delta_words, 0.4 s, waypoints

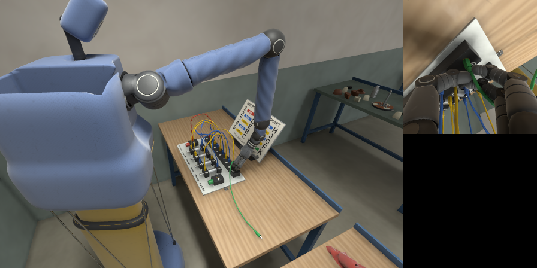R 191 923 955, -52 84 -14, -29 -33 -90, 0, tips 0 -7 156, 15 12 160, -15 0 157. Base. Camera 1847, -1 57 82, 100 2 0

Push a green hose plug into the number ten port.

R left 2 down 2 away 1 tipaway 1t500517487i500479488m500487492 B500500500
